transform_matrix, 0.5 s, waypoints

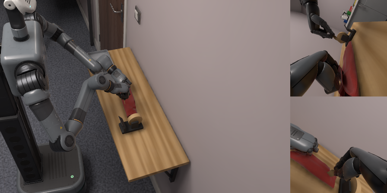R 505 -81 985, 21 1 -98, 98 7 21, 0, tips 16 39 124, 24 50 125, 6 48 125, -14 43 56. L 558 49 898, 58 -22 -78, -21 89 -41, 0, tips 23 -44 81, 23 -47 124, 6 -44 75, -13 -41 67. Base. Camera 254 -1188 2254, 22 63 -74, 97 -24 7
right matrix: -0.066 0.977 0.205 0.505 0.998 0.066 0.007 -0.081 -0.006 0.205 -0.979 0.985; gripper: 0.000; thumb: 0.016 0.039 0.124; index: 0.024 0.050 0.125; middle: 0.006 0.048 0.125; ring: -0.014 0.043 0.056
left matrix: -0.784 -0.214 0.583 0.558 -0.405 0.888 -0.219 0.049 -0.470 -0.408 -0.782 0.898; gripper: 0.000; thumb: 0.023 -0.044 0.081; index: 0.023 -0.047 0.124; middle: 0.006 -0.044 0.075; ring: -0.013 -0.041 0.067
base: 0.000 0.000 0.000

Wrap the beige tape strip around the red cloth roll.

right matrix: -0.044 0.924 0.381 0.547 0.999 0.041 0.017 -0.029 0.000 0.381 -0.924 0.957; thumb: 0.018 0.052 0.120; index: 0.023 0.043 0.123; middle: 0.006 0.042 0.122; ring: -0.013 0.043 0.056
left matrix: -0.784 -0.214 0.583 0.558 -0.405 0.887 -0.220 0.049 -0.470 -0.408 -0.783 0.898; thumb: 0.024 -0.044 0.080; index: 0.024 -0.047 0.124; ring: -0.013 -0.041 0.066
